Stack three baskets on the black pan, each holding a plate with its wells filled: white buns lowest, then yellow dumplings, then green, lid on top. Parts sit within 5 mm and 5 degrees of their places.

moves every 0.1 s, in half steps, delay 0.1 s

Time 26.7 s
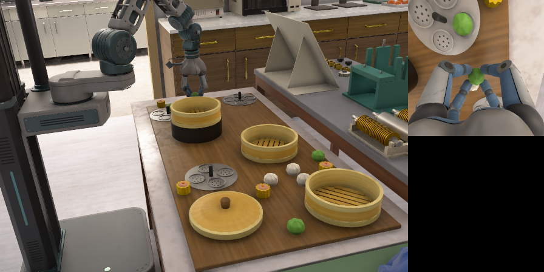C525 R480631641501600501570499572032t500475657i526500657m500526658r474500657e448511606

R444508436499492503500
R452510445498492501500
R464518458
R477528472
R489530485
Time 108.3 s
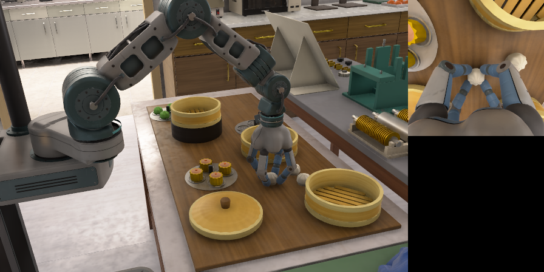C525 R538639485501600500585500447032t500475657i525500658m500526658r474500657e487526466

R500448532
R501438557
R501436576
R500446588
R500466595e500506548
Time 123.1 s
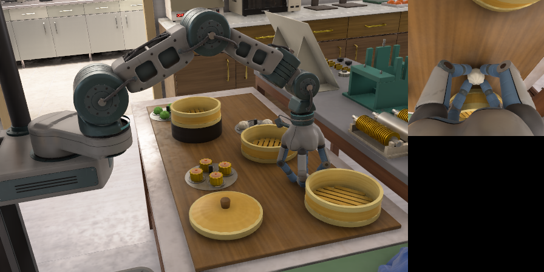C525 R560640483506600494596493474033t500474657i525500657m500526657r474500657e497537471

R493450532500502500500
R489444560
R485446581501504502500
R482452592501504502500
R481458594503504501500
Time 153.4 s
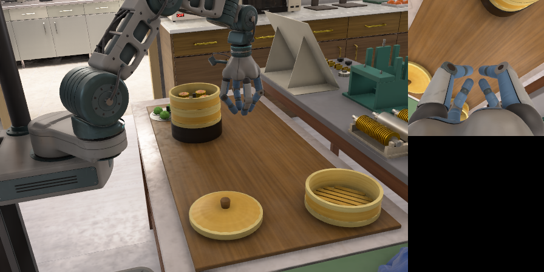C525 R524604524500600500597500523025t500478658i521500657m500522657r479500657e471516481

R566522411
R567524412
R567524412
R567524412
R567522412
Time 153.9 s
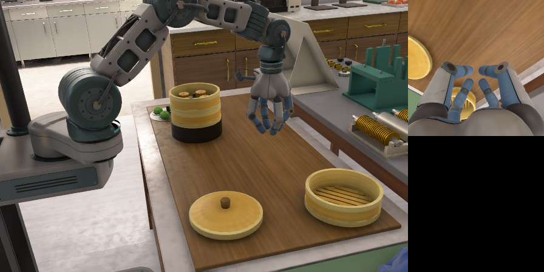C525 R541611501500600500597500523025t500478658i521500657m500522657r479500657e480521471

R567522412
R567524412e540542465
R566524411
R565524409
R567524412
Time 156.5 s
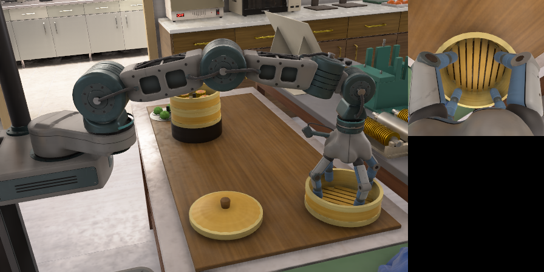C525 R577632454500600500597500523109t500436657i564500658m500564658r436500657e506552455

Rt500493500i510500500m500510500r490500500
Ri509500500m500508500r492500500
Rt500497499i512500498m500511499r491500499
Rt500496498i516500496m500514497r488500498
Rt500494498i517500496m500517496r484500496
Rt500493498r483500496
Rt500491499
Rt500489499
hold
Rt500498500i509500498m500509498r490500499
Rt500497500i515500497m500514497r487500498
R500492500t500495500i517500496m500517496r484500496
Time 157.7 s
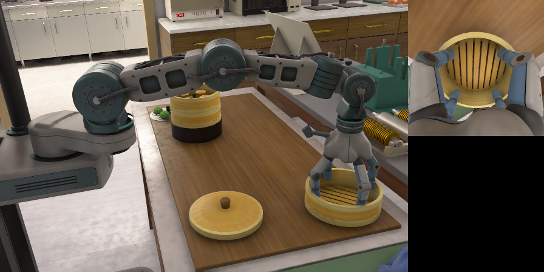C525 R577632454500600500597500523124t500429657i572500659m500572659r428500658e506552455

R500480500t500494500r483500496e498498497
R493464509500502500500t500492500
R478452527500504500500t500491499
R465448551500508500500
R448454570500512500500
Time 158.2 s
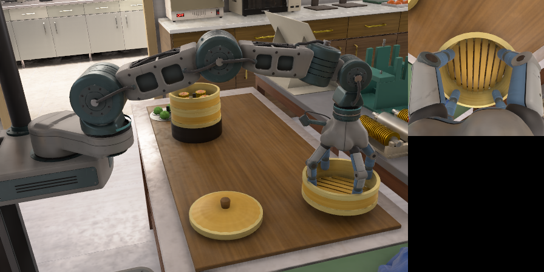C525 R574624457500600500598500521125t500429659i572500659m500573659r428500658e504547455

R438460580501514502500
R436462584501514502500
R437462583501514502500e454452525
R438462585501514502500e455456526
R436462584501514502500e455460526
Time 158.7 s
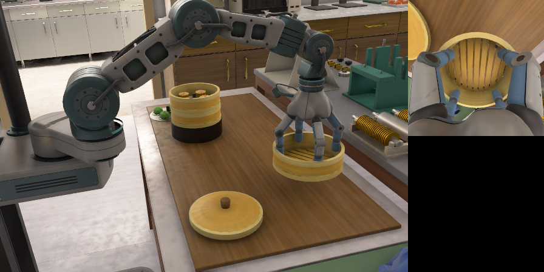C525 R558614479500600500600500508125t500429659i572500659m500573659r428500658e492530461

R437462586501514502500
R437464583501514502500
R438462585500514500500
R438462585500514500500
R437462583501514502500
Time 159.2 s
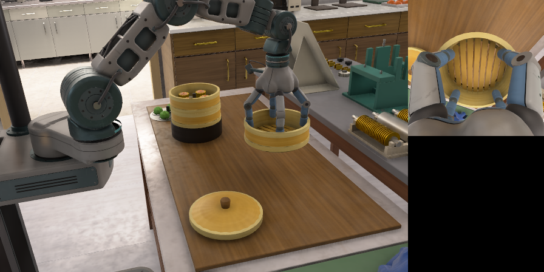C525 R541604501501600500600499495125t500429659i572500659m500573659r428500658e480520469

R437464583501514502500
R437464583501514502500
R437462583500514500500e472488531
R437462583500514500500
R438464585500514500500
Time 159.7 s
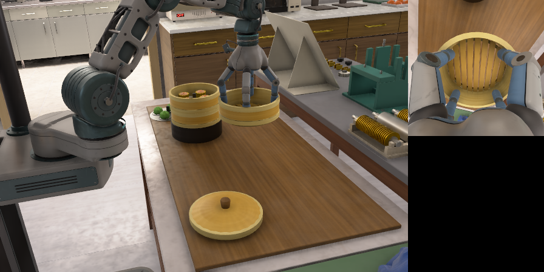C525 R525594523501600500598499481125t500429659i572500659m500573659r428500658e471513477

R437464586501512502500
R437468586501514502500
R436476584500514500500
R435484587500514500500
R434488589500514500500
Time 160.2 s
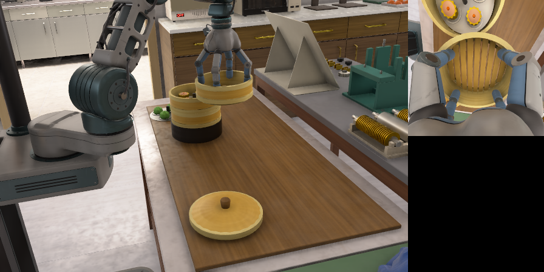C525 R508586546500600500595500468125t500429659i572500659m500573659r428500658e465511487

R433488588501514502500
R433488588501514502500e489514553
R438492585500514500500
R441498578500514500500
R452514565500512500500
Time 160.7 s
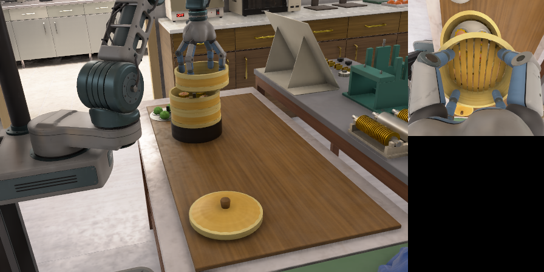C525 R490584569500600499590500456125t500429659i572500659m500573659r428500658e462513502

R469532539
R487536517
hold
R500504500
hold
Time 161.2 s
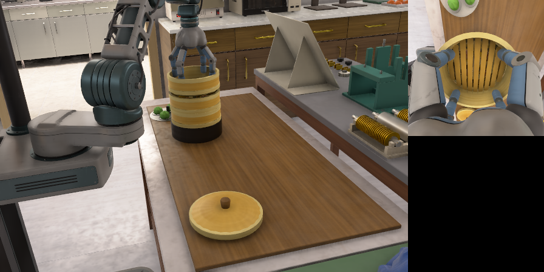C525 R485590577500600499588500452125t500429659i572500659m500573659r428500658e460516510

hold
hold
R500502500
R499504498
R499508498
R500508500
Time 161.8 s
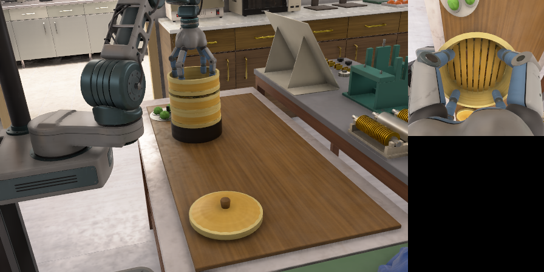C525 R485591576500600500588500452125t500429659i572500659m500573659r428500658e460516509

R500510500
R500510500
R499510498
R500508500
R500508500500502500500t500498498i509500498m500508498r490500498
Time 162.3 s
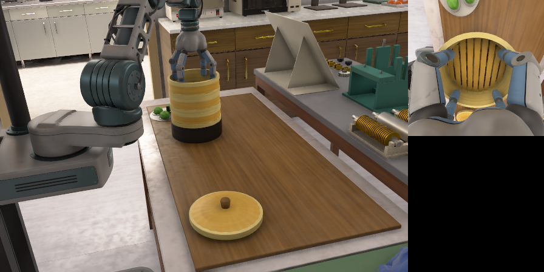C525 R485593576500600500588500452125t500429659i572500659m500573659r428500658e460516510

Rt500497497i515500497m500514497r486500497
R500500500t500496497i517500496m500517496r483500496
R500500500500498500500t500493497
Rt500491499
Rt500489500
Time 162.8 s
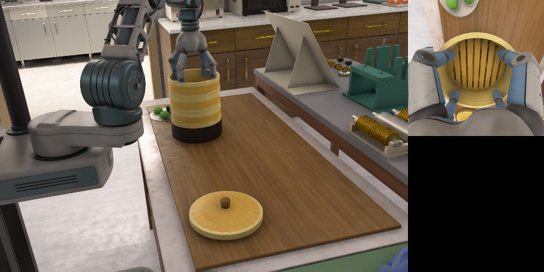C525 R485593576500600500588500452124t500430656i572500659m500573659r428500658e460516510

hold
Rt500497501i509500498m500508498r491500498
R499500498t500513500i493500499m500493499r508500499
R499498498t500512500i491500499m500492499r509500499
R500488500t500511500i491500499m500490499r510500499
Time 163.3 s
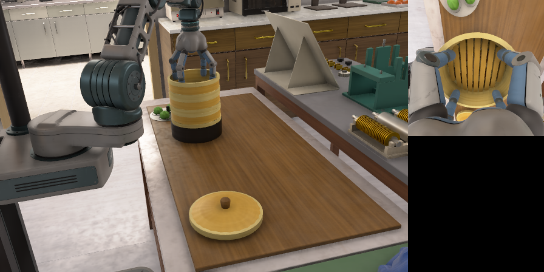C525 R485593576499600500588501452118t500435658i570500658m500572658r430500658e461516509

R500470500t500512500i489500500m500489500r511500500
R495456507500498500500t500512500i488500500m500488500r512500500
R487448521500490500500t500512500i488500500m500488500r512500500
R478456538499480498500t500512500i488500500m500488500r512500500
R471480549499470498500t500512500i488500500m500488500r512500500
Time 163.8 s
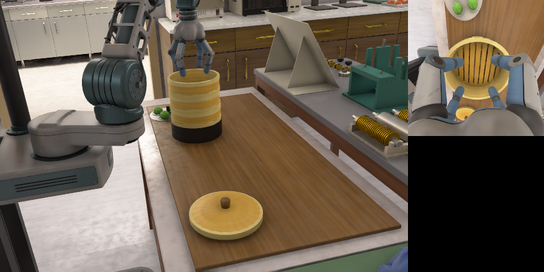C525 R483583579500600500590500456083t500453658i554500658m500555658r447500658e460514510

R465498555500464500500t500512500i488500500m500488500r512500500
R464504558500464500500t500513500i488500500m500488500r512500500
R464504558500464500500t500513500i487500500m500487500r512500500
R463504559500464500500t500511500i487500500m500487500r512500500
R464504558500464500500t500506500i487500500m500487500r512500500
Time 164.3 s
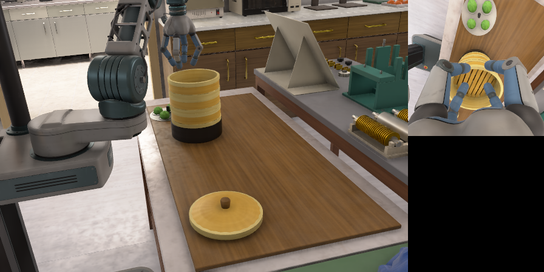C525 R474582594500600500599500487046t500472658i536500658m500538658r464500658e457517523

R464504558500464500500t500503500i489500500m500487500r512500500
R464506558502464499500t500505498i495500498m500495498r505500498
R464512558502464499500t500501500i496500500m500496500r504500500
R467526554500466500500m500497500r502500500
R469552550500470500500
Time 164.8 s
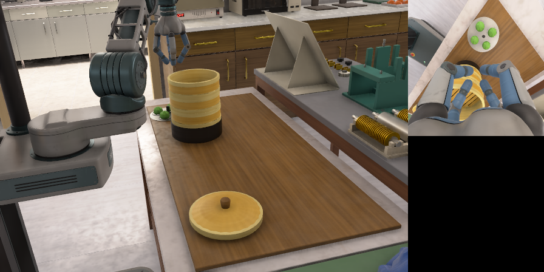C525 R464585609500600500598500521028t500479657i524500657m500525657r475500657e452523537

R473574546500472500500t500499500
R477588539503476501500r501500500
R478596534503478501500
R484600528502482499500
R485600525502486499500
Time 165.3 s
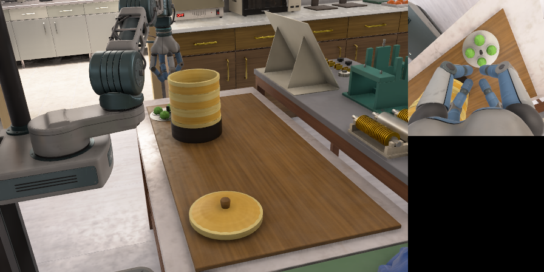C525 R458606620500600499590500543026t500477657i523500658m500523658r477500657e449532549

R487600521500488500500
R488590519500488500500
R490574515502490499500
R493548511503494501500e499532510
R498522504
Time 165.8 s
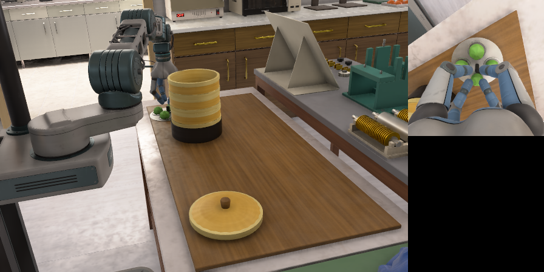C525 R454629625500600499585500552026t500477657i523500658m500523658r477500657e447544556

hold
hold
hold
R500510500
R500522500
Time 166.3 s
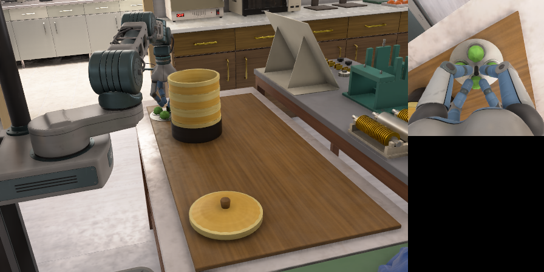C525 R454631626500600500585500553026t500477657i523500658m500523658r477500657e447547557

R498528501
R498524501
R500516500
hold
hold
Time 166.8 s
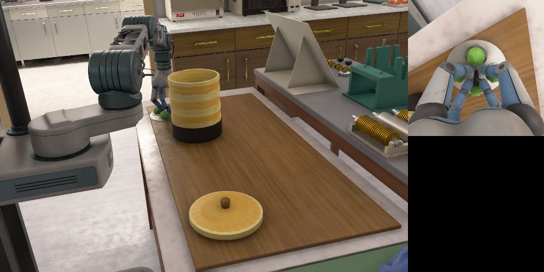C525 R454637626500600500585500553026t500477657i523500658m500523658r477500657e447549558

hold
Rt500505500i494500500m500495500r505500500
hold
Rt500505500i494500500m500495500r505500500
Rt500505500i494500500m500495500r505500500
Rt500505500i494500500m500495500r505500500
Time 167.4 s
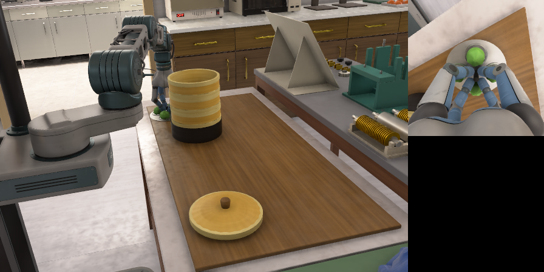C525 R454637626500600500585500553017t500482657i518500658m500518658r482500657e447549558

Rt500505500i494500500m500495500r505500500
Rt500505500i494500500m500494500r505500500
Rt500502499i496500498m500496498r503500498
Rt500505497i490500494m500491495r509500495
Rt500509494i485500490m500485491r514500491
R500492500t500510494i484500490m500484491r515500491
